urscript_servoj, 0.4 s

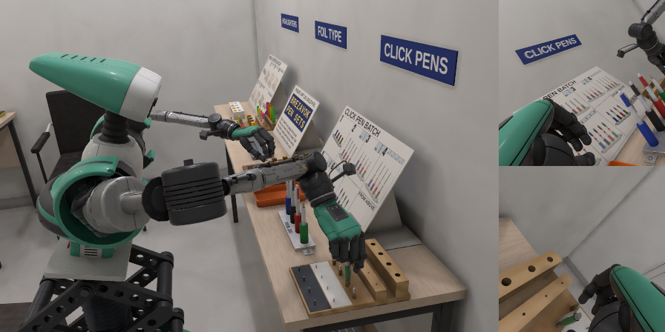R joints 136 46 -126 100 73 -93 117, 583 -316 878, 1 -5 -100, 35 -93 5, 23, tips 15 21 124, 15 73 125, 6 44 74, -10 40 66, -21 39 60. L joints 101 96 -93 130 152 -13 -63, 503 195 939, 44 -52 -74, -56 49 -67, 8, tips 15 -35 125, 21 -58 125, 4 -59 126, -12 -59 122, -28 -61 110. Torso joints 141. Base. Camera 301 -1034 1446, 11 91 -40, 98 -16 -8
servoj([2.3764, 0.8071, -2.1984, 1.7385, 1.2765, -1.6270, 2.0465]) # right
rq_move(195) # right
set_thumb([0.015, 0.021, 0.124]) # right
set_index([0.015, 0.073, 0.125]) # right
set_middle([0.006, 0.044, 0.074]) # right
set_ring([-0.010, 0.040, 0.066]) # right
set_little([-0.021, 0.039, 0.060]) # right
servoj([1.7701, 1.6814, -1.6221, 2.2708, 2.6510, -0.2222, -1.1028]) # left
rq_move(233) # left
set_thumb([0.015, -0.035, 0.125]) # left
set_index([0.021, -0.058, 0.125]) # left
set_middle([0.004, -0.059, 0.126]) # left
set_ring([-0.012, -0.059, 0.122]) # left
set_little([-0.028, -0.061, 0.110]) # left
set_torso([0.141])
set_base([0.000, 0.000, 0.0000])

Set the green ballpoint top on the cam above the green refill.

servoj([2.3561, 0.8069, -2.2017, 1.7403, 1.2627, -1.6147, 2.0612]) # right
rq_move(213) # right
set_thumb([0.015, 0.025, 0.124]) # right
set_index([0.016, 0.067, 0.125]) # right
set_middle([0.007, 0.043, 0.074]) # right
set_little([-0.021, 0.040, 0.060]) # right
set_index([0.021, -0.058, 0.126]) # left
set_base([0.000, 0.000, -0.0002])
